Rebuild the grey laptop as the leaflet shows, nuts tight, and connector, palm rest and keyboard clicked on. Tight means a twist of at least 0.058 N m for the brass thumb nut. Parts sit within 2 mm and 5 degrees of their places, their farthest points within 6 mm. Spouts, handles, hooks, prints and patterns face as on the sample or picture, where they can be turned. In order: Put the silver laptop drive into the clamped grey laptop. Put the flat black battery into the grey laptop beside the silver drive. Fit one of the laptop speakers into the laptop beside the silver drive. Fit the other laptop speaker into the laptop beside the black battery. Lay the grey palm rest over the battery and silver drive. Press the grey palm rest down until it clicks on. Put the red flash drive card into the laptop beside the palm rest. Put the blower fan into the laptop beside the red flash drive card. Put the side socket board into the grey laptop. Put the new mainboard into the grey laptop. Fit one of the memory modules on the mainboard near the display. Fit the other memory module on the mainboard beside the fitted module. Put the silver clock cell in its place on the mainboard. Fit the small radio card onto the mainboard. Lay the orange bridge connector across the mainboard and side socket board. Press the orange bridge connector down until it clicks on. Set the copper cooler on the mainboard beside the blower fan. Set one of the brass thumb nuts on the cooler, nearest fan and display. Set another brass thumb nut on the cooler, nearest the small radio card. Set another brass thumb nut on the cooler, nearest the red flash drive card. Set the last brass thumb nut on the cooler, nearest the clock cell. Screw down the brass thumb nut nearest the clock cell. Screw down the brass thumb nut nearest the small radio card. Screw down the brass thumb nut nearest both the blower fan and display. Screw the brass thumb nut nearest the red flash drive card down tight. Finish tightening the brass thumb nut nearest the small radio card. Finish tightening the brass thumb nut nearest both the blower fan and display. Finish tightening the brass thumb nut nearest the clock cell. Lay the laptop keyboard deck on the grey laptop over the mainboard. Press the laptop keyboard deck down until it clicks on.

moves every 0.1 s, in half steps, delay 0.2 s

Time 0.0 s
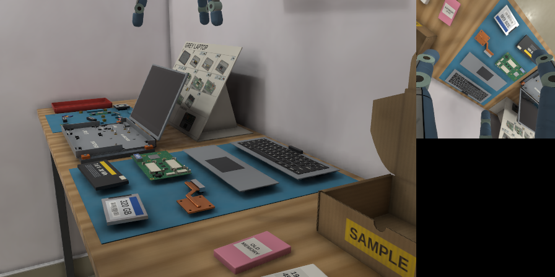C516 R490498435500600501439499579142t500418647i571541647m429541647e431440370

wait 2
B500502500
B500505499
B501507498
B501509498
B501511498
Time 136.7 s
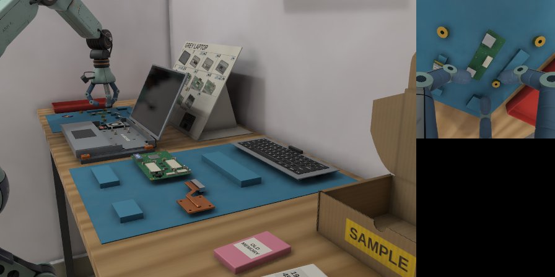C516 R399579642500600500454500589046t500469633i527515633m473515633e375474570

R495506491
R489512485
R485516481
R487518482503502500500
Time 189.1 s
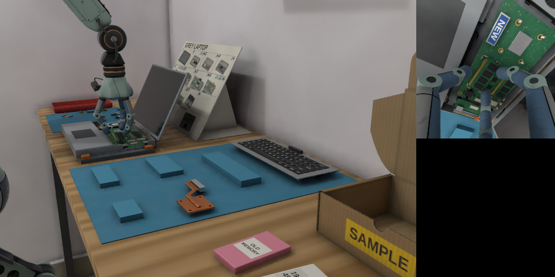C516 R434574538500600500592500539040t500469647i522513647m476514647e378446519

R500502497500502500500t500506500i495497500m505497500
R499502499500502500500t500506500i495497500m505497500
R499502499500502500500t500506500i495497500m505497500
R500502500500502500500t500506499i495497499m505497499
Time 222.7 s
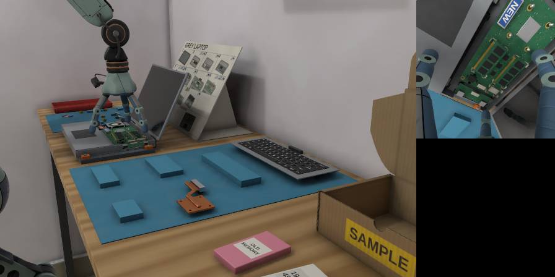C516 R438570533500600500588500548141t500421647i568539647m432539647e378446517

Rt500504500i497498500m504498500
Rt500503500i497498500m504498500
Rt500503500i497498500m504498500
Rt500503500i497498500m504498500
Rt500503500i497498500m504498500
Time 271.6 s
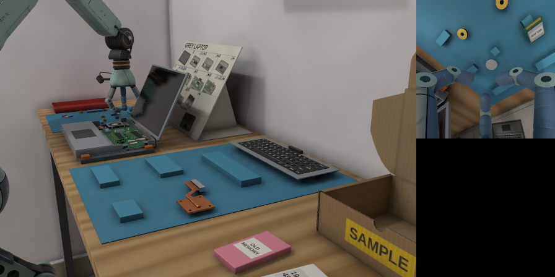C516 R425577609501600495575503566032t500475633i521512633m480512633e385464553

R497502506506512500500t500509496i493496496m507496496
R497504506503508500500t500501500i501500501m499500501
R498506504503506500500
R499506501
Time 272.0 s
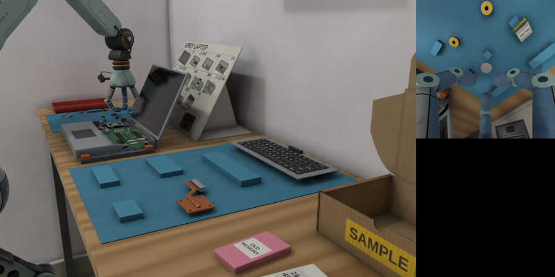C516 R424577610500600499581500558022t500479631i516509630m485509630e385464552

R500504500
hold
hold
hold
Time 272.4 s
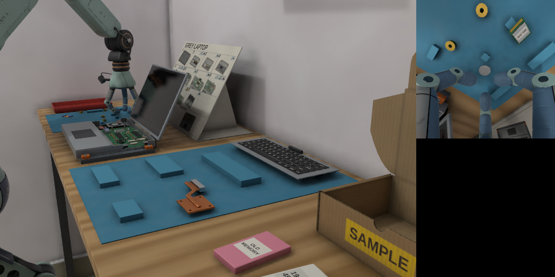C516 R424578611500600500582500557029t500477633i520511633m480511633e385464552

R494506500
R490514501
R490522504
R490526504
R493522501
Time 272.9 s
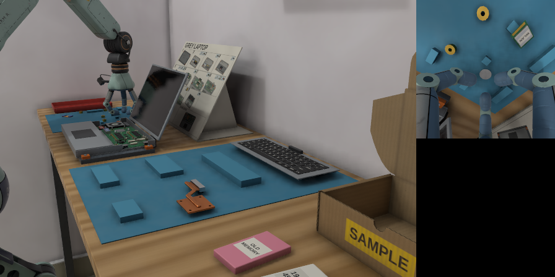C516 R422581611500600500582500557030t500477633i520511633m480511633e385465553

R499512501
R500506500
hold
hold
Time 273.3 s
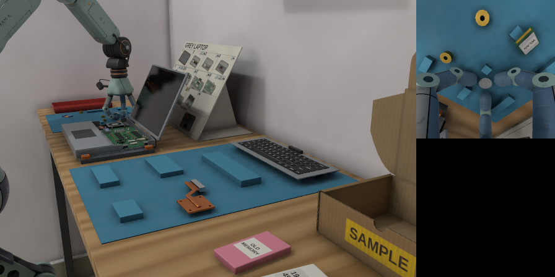C516 R422585612500600500582500557030t500477633i520511633m480511633e385466555

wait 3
R500502500
hold
R500502500t500505500i495498500m505498500
hold
Rt500505500i495498500m505497500
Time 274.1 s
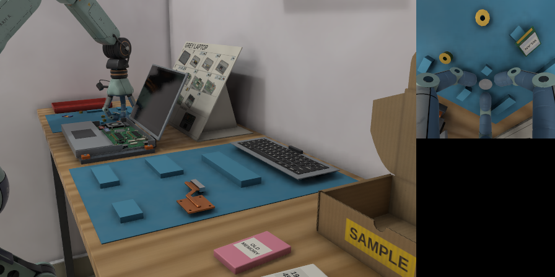C516 R422585612500600500582500557029t500477633i520511633m480511633e385466555

Rt500504500i495497500m505497500
Rt500504500i495497500m504497500
Rt500504500i495497500m505497500
Rt500500499i499499499m501499499
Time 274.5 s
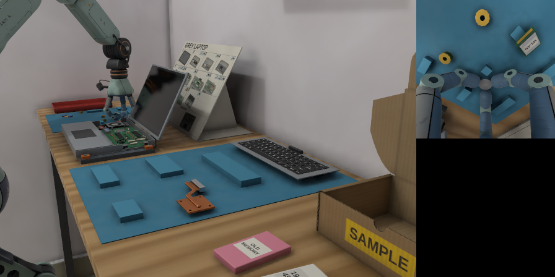C516 R422585612500600500582500557016t500484633i514508633m487508633e385466555

Rt500502498i495497496m505497496
Rt500502497
Rt500505497i494496496m506497496
Rt500506497m506496496
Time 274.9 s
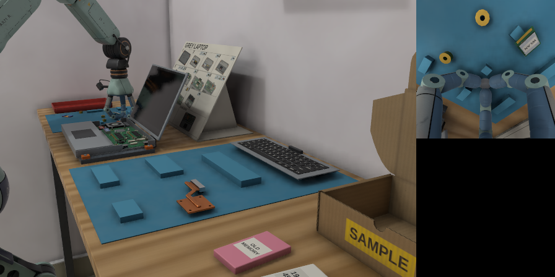C516 R422585612500600500582500557014t500484633i512507633m488507633e385466555

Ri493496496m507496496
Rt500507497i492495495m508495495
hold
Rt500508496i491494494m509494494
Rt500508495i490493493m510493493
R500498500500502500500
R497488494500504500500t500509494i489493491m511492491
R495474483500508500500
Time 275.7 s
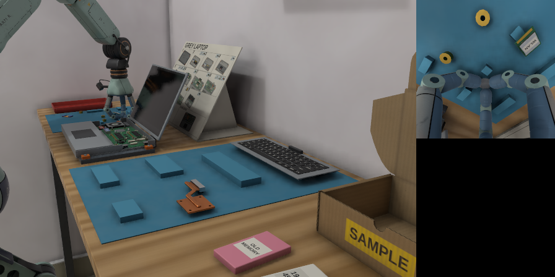C516 R422585611500600500582500557014t500484633i512507633m488507633e385466555

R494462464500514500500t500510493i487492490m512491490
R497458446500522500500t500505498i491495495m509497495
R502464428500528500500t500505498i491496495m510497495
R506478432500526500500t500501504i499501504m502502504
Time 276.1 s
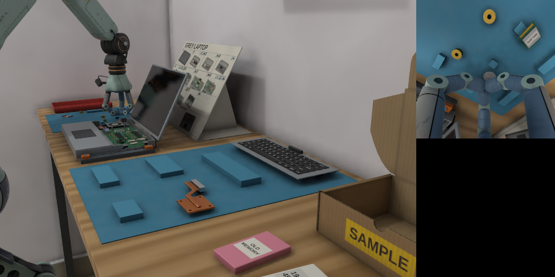C516 R421578606500600500587500549000t500491629i507503628m493501628e382459548

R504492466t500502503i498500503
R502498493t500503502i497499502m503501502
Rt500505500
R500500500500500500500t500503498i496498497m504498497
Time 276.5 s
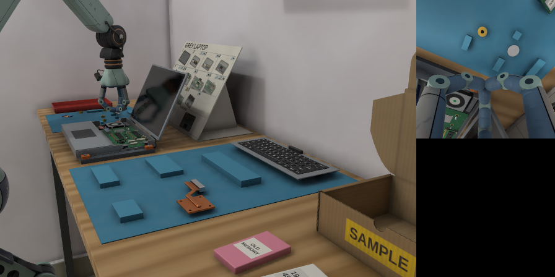C516 R421574595500600501593500536000t500491633i507504633m493503633e381455542

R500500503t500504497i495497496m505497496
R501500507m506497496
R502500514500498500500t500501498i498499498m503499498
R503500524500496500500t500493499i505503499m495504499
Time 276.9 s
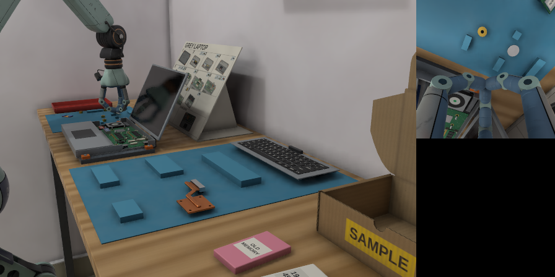C516 R421574596500600501593500536000t500492634i506504634m493503633e381455542

R504500531500496500500t500487500i512507499m489508499
R504500534500496500500t500486500i513507500m487508500
R504504537500496500500
R504508534500496500500
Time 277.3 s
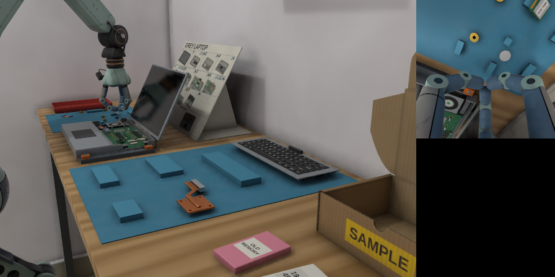C516 R422574601500600500592500539016t500483633i513508632m487508632e382458546

R504512529500496500500
R503514521
R501514513500498500500
R501512507
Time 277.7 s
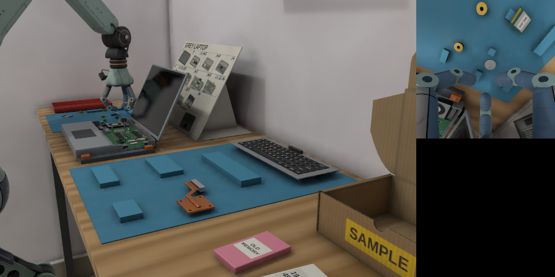C516 R423576608500600500591500541030t500476633i520511633m480512633e384462550

R500508503
hold
hold
R497506503
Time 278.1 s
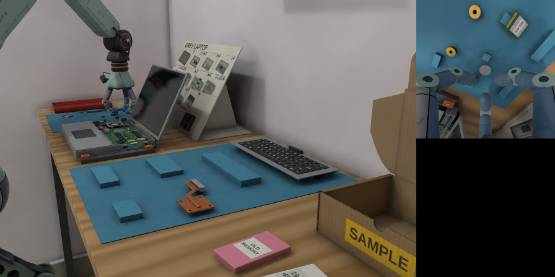C516 R423578609500600500591500542031t500476633i520511633m480512633e384463551

R493514504
R491522505
R491526505
R493520504
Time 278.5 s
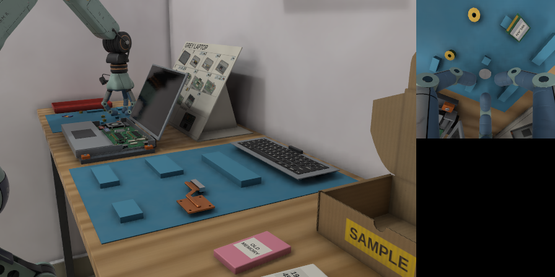C516 R422581610500600500591500542031t500476633i520511633m480512633e384464553

R496514501
hold
hold
hold
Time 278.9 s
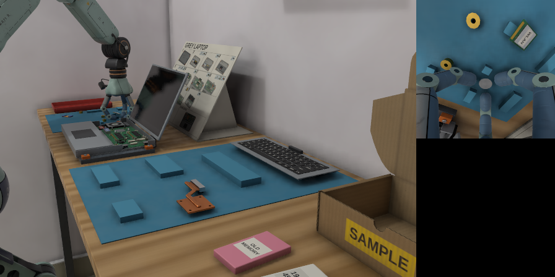C516 R421585611500600500591500542031t500476633i520511633m480512633e385466554

hold
R500502500
hold
R500502500
R500502500t500506500i495497500m505497500
hold
